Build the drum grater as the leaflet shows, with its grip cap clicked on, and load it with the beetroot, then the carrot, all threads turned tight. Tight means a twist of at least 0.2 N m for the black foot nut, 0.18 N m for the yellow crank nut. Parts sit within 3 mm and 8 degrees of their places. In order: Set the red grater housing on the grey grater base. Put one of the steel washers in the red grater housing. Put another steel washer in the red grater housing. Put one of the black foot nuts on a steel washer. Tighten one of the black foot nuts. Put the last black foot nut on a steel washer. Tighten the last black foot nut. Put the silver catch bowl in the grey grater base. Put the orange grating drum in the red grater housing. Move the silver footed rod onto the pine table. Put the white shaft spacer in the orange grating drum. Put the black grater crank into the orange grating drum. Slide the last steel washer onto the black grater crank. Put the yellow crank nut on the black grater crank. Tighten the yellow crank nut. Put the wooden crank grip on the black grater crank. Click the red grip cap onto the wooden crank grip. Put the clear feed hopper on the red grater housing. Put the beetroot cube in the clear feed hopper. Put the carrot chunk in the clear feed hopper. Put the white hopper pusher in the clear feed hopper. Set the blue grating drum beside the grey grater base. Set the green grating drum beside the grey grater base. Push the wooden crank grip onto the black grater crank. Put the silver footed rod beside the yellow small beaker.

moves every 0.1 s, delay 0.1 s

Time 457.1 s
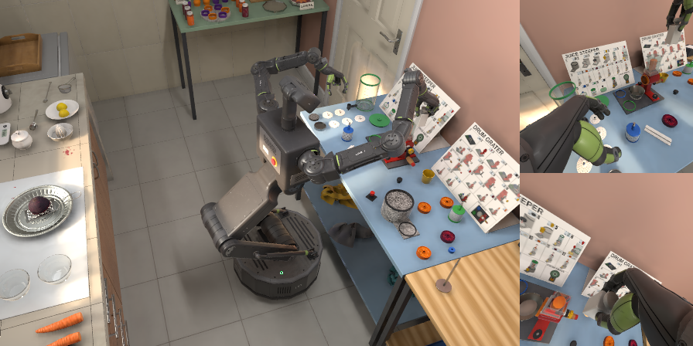C546 R677808645500600499598501517031t514523624i523569625m506569625r490543556l478542551e629795578 L595835715513587453403501475061t515491625i524415626m506415625r490460566l479461559e497825745

R490518533501488500500
R495510514
R499501501
hold
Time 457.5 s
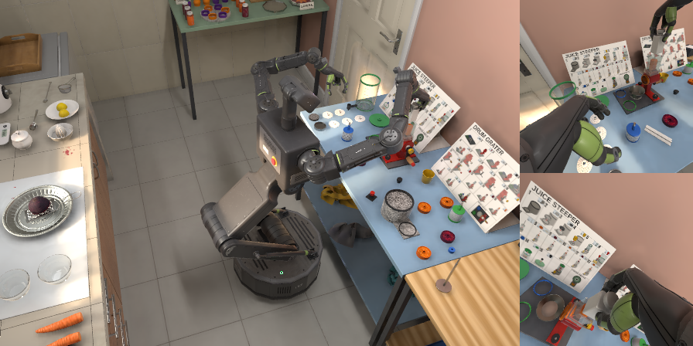C546 R673814656500600499595501531031t514523624i523569625m506569625r490543556l478542551e629798582 L595835715513587453403500475061t515491625i524415626m506415625r490460566l479461559e497825745

R499498498500500500500
R500501498500501500500
R501506496501503500500
R501508495502504500500
